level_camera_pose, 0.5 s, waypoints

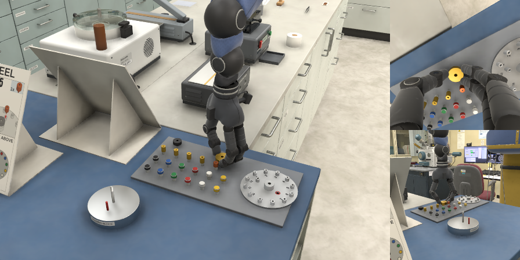R 71 630 849, 0 100 0, 55 0 -83, 26, tips 0 -25 176, 15 22 177, -15 23 177. Base. Camera 659, 0 55 84, 100 0 0
R518657462500600500555500417026t500500500i500500500m500500500 B500500500

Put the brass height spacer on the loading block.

R517650462500600499556500417011t500511497i500493497m500492497
